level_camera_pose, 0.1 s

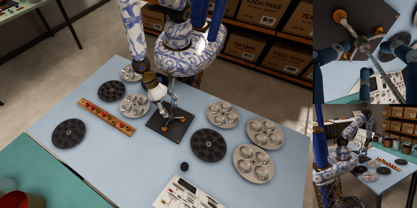R 34 643 422, 42 87 -27, 71 -50 -49, 56, tips 0 -36 147, 31 18 146, -31 18 147. Base. Camera 1515, -2 82 58, 100 3 0
R509661356542587473571450451056t500500500i500500500m500500500 B500500500

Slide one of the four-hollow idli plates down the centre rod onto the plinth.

R508660356542587473571450451056t500499500m499500500
